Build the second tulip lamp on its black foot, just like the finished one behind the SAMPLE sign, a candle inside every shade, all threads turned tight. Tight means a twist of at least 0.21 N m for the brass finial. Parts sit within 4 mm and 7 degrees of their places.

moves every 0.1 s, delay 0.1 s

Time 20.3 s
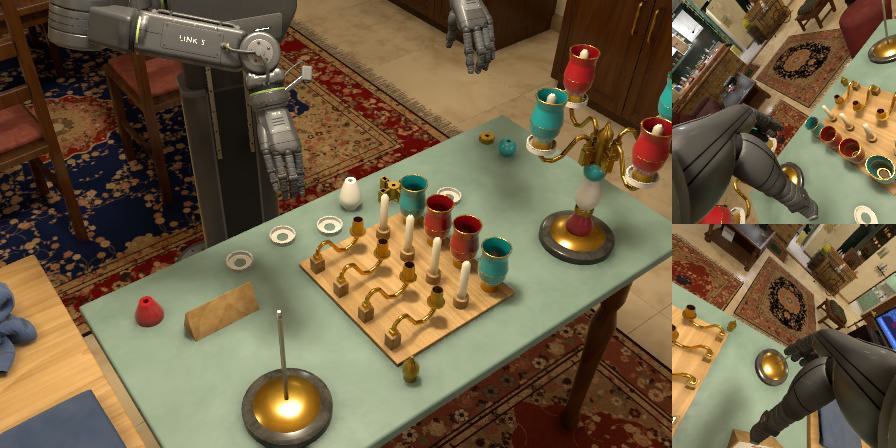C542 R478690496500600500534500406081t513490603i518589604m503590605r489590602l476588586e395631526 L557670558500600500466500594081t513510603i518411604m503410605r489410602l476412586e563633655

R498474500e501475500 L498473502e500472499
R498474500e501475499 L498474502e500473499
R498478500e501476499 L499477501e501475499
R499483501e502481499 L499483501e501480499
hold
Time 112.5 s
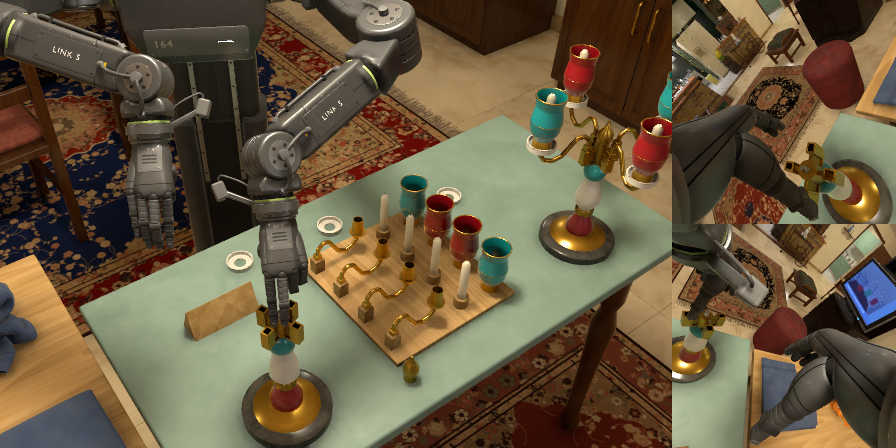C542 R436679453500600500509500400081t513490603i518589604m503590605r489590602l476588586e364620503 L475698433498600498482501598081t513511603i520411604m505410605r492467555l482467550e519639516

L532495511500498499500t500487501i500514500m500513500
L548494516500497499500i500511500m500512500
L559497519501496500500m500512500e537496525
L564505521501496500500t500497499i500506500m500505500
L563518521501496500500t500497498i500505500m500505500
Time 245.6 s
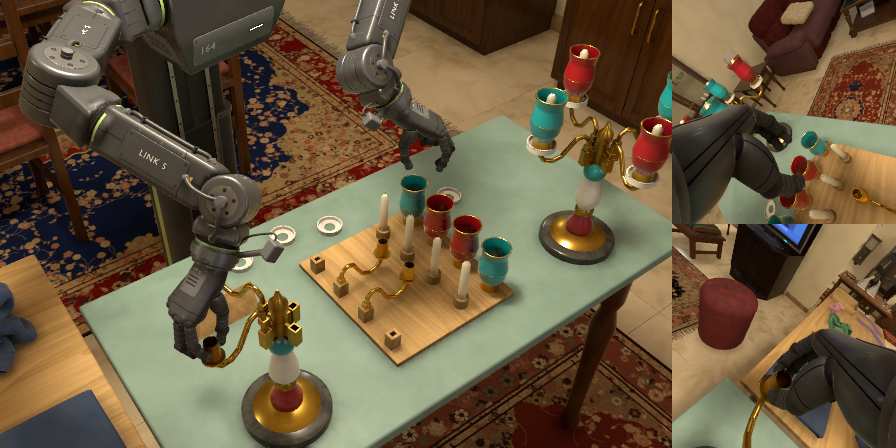C542 R456696407514598488432501427017t512525604i520553605m505554605r491536547l482535543e404632470 L535689498504600499400504500037t512486604i520436605m505436605r492466555l482467550e525613566

R500505502
R500505502
R500505502
R499504502
hold
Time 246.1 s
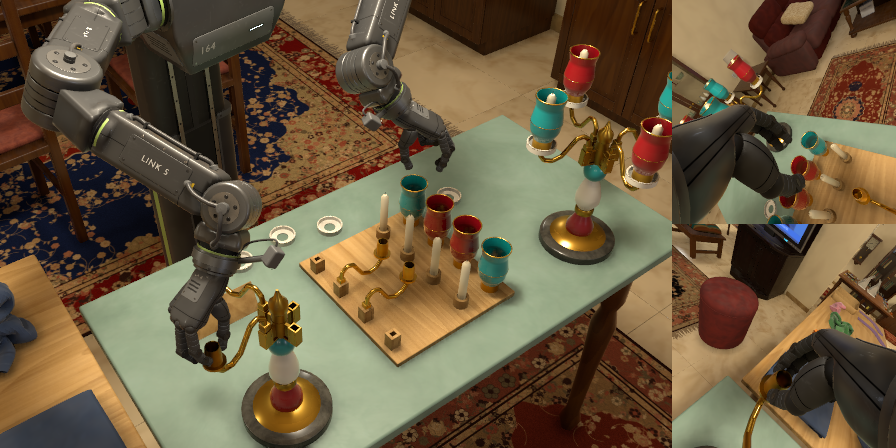C542 R456699407514598488432501427017t512525604i520553605m505554605r491536547l482535543e404633470 L535689498504600499400504500037t512486604i520436605m505436605r492466555l482467550e525613566

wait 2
R500499502
hold
Rt501513496i499494498m500494498
R500499502t500505499i500498500m500498500
Rt500499500i500501500m500501500
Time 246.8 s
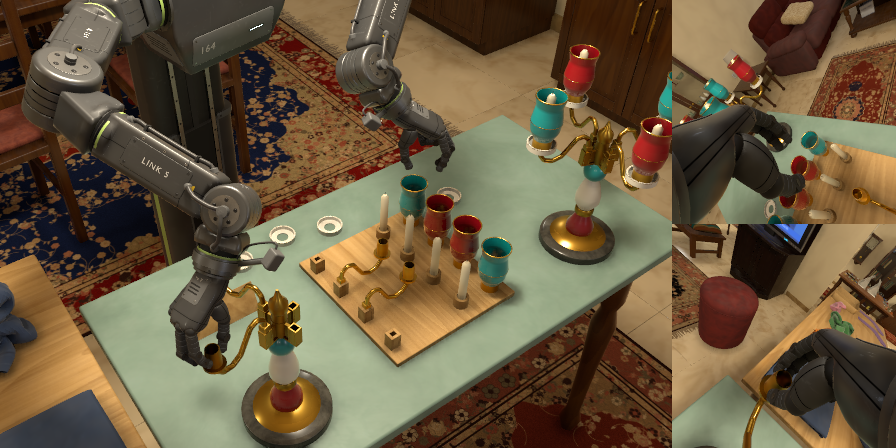C542 R456700407514598488432501427017t512524604i520554605m505554605r491536547l482535543e404633470 L535689498504600499400504500037t512486604i520436605m505436605r492466555l482467550e525613566

Rt500499500i500501500
R500497502t500498500i500502500m500501500
R500488502t500498500i500502500m500502500
R500477502t500494500i500506500m500506500r500499501l500499501
R500468502499498501500t500492500i500508500m500509499r500500503l500500502
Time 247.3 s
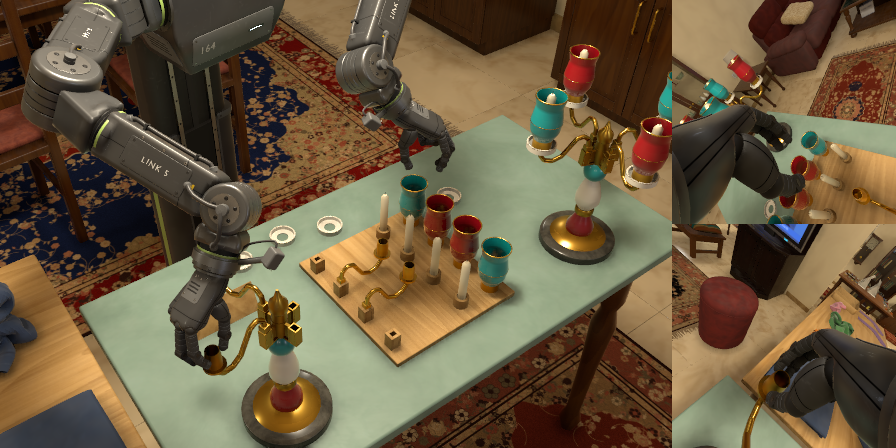C542 R456697407514598488432501427025t512521604i520558605m505558605r491536547l482535543e403633470 L535689498504600499400504500037t512486604i520436605m505436605r492466555l482467550e525613566

R500463502498495502500m500507500r500499503l500498504e496485502
R500459502497489503500r501498504l500499502e491482503
R500456502496483504500r500499505l501498503e486480504
R501454503495479505500r500499504l501499503
R502455504495477506500r500500503
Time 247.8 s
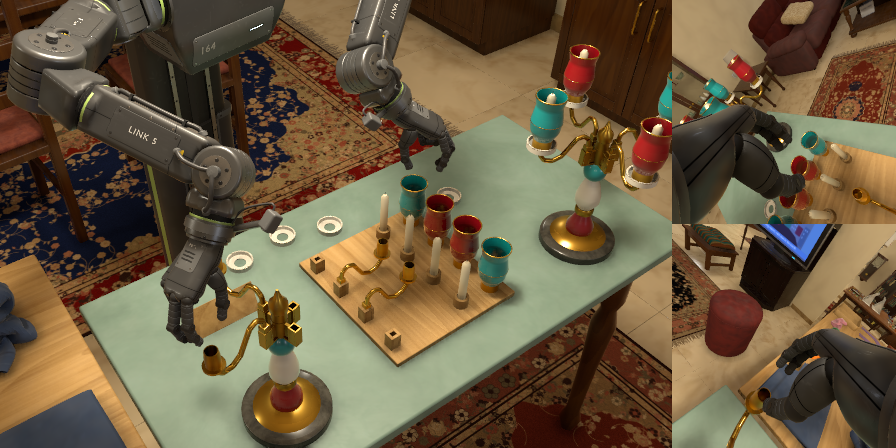C542 R456682407512598486444495417038t512514604i520564605m505565605r492534554l482533548e398625471 L535689498504600499400504500037t512486604i520436605m505436605r492466555l482467550e525613566

R504461507494476506500
R507470510495476506500r500500501l500500501
R511481515495475506500
R515491520495475506500
R519502525494475506500e493499501
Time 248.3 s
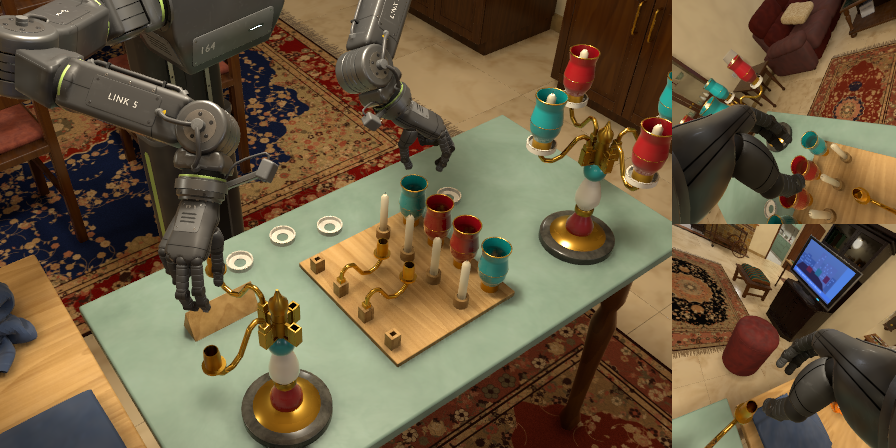C542 R459671411509598483475485404038t512514604i520564605m505565605r492534555l482532550e391622473 L535689498504600499400504500037t512486604i520436605m505436605r492466555l482467550e525613566

R523511529494476506500e498501500
R525518532494476506500e501503499
R526522534495476506500e504505498
R527523534495475506500e505505498
R527524534496475506500e505509497
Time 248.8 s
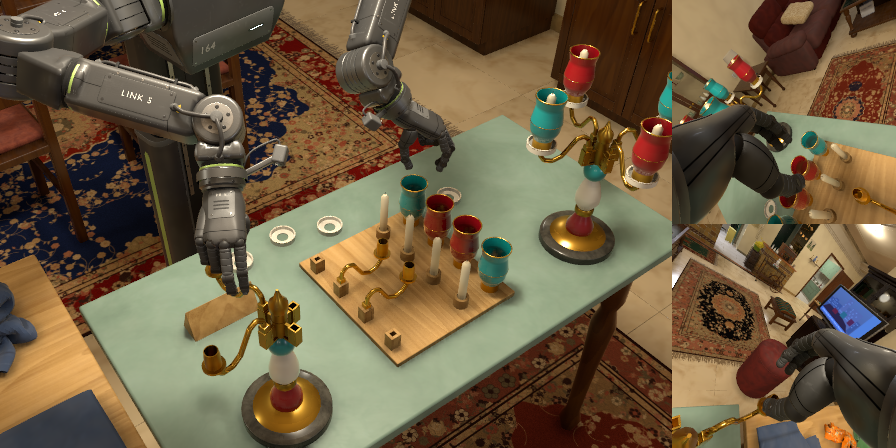C542 R468677422507597477509477403038t512514604i520564605m505565605r492534555l482532550e390623472 L535689498504600499400504500037t512486604i520436605m505436605r492466555l482467550e525613566

R527524534495475506500e507513496
R527524535495476505500
R527524535495476505500
R527524535495475505500e510516496
R527524534495475506500e513516496
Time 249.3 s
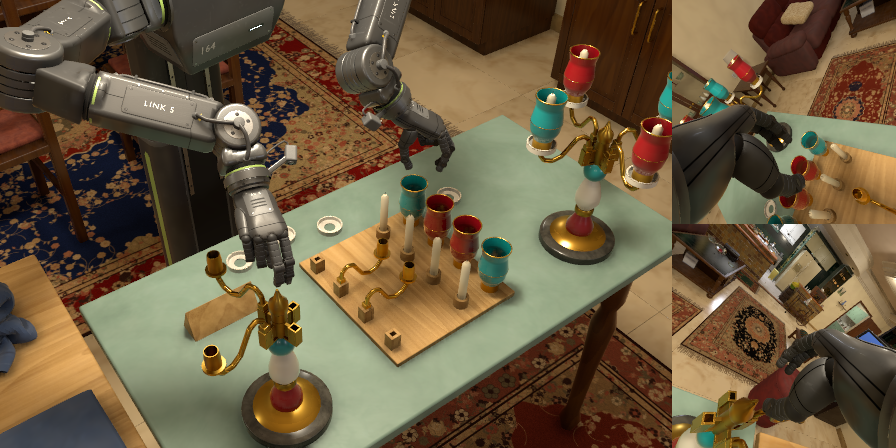C542 R479687435507596473542472414038t512514604i520564605m505565605r492534555l482532550e393628471 L535689498504600499400504500037t512486604i520436605m505436605r492466555l482467550e525613566

R527524534495475506500
R527524534495476506500
R527524534495476506500
R526524534495475506500
R526524534495475506500
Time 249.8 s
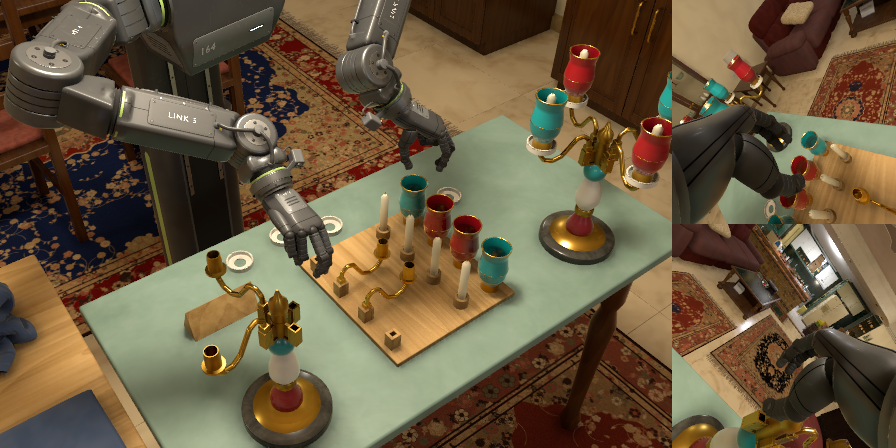C542 R490697448509595469570472435038t512514604i520564605m505565605r492534555l482532550e400632470 L535689498504600499400504500037t512486604i520436605m505436605r492466555l482467550e525613566

R526524534495475505500e524507499
R527524534495475505500
R527524534495475505500
R526525534495476506500
R526524534495476506500
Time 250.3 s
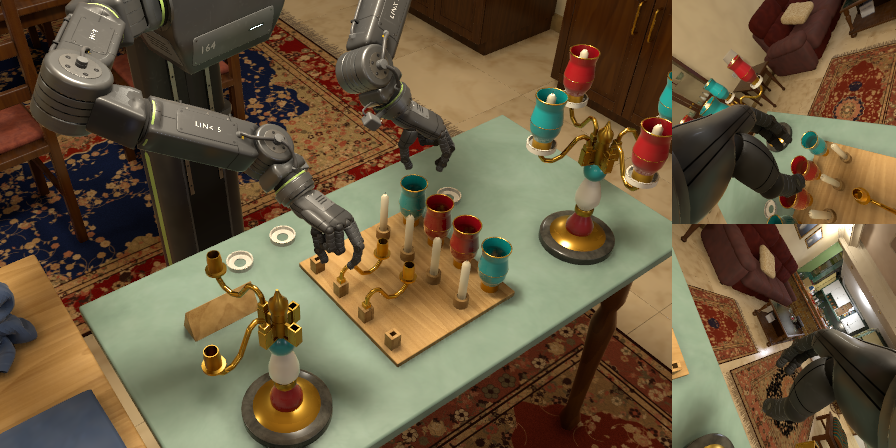C542 R501707460512593465590475464038t512514604i520564605m505565605r492534555l482532550e409635470 L535689498504600499400504500037t512486604i520436605m505436605r492466555l482467550e525613566

R526524534495476506500e528514503
R527524534495475506500e526515503
R527524534495475506500e529513505
R527523534495475506500e533510507
R526524534495475505500e536509509
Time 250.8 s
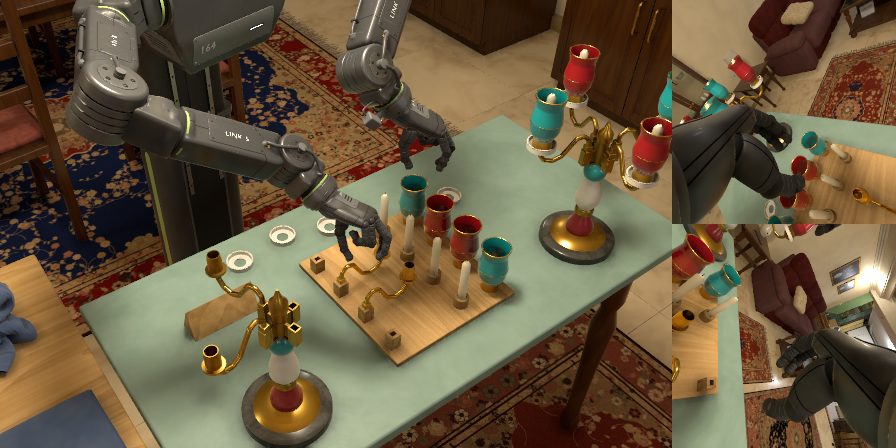C542 R511717473516592464598482498038t512514604i520564605m505565605r492534555l482532550e420640471 L535689498504600499400504500037t512486604i520436605m505436605r492466555l482467550e525613566

R526523533495476505500
R526523533495476505500
R526524534495476506500
R526524534494475506500
R526524534494475506500
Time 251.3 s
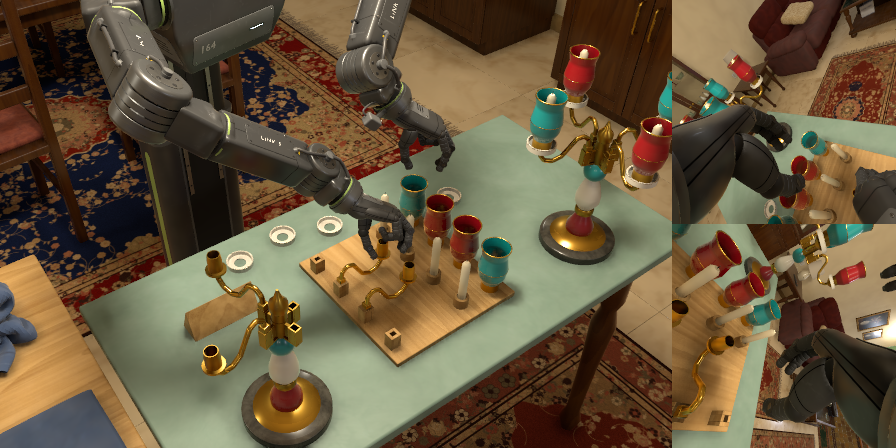C542 R522726486521591463595491531038t512514604i520564605m505565605r492534555l482532550e435642476 L535689498504600499400504500037t512486604i520436605m505436605r492466555l482467550e525613566

R526523532495476506500
R523524529496478505500
R519525524496482504500
R512528517497488503500
R506528510
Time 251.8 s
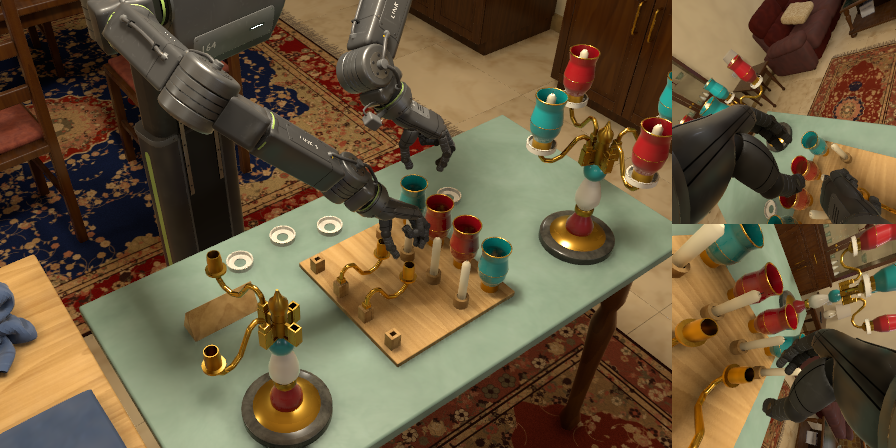C542 R531737496525590464582500557038t512514604i520564605m505565605r492534555l482532550e449645485 L535689498504600499400504500037t512486604i520436605m505436605r492466555l482467550e524613566

R502521505
hold
hold
hold
hold
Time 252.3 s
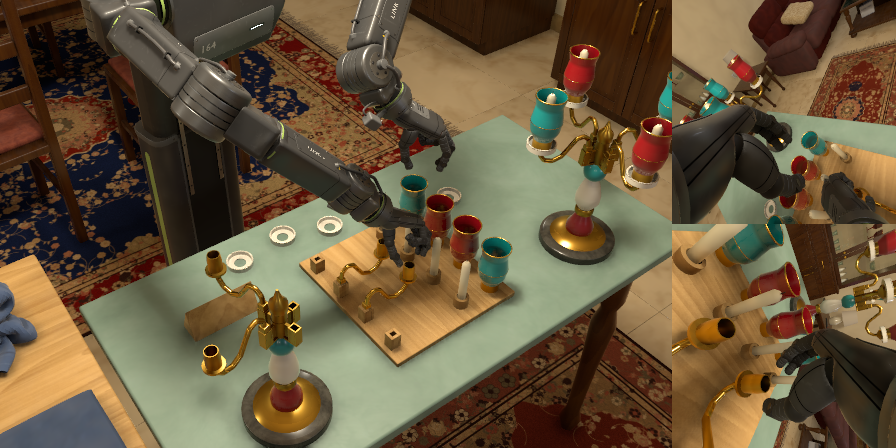C542 R532742497525590464581500558038t512514604i520564605m505565605r492534555l482532550e451650487 L535689498504600499400504500037t512486604i520436605m505436605r492466555l482467550e525613566

hold
hold
R499499500
R499500499
hold
hold
R499499501
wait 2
R499508501
R499516502500500499500t501503500i500498500m501497500
